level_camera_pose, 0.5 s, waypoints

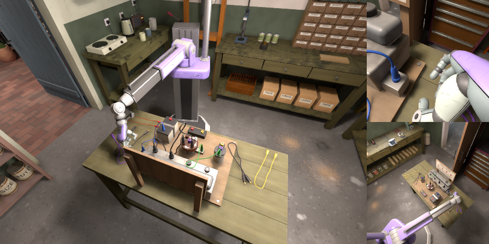R -323 825 616, 46 89 -2, -31 14 -94, 20, tips 16 21 105, 17 75 105, 6 36 87, -9 32 77, -19 32 70. Base. Camera 1762, -2 72 69, 100 2 0
R419706404546589498469514406020t500500500i500500500m500500500r500500500l500500500 B500500500

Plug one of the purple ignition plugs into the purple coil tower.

R397709420499598520446517418020r500500501l500500501
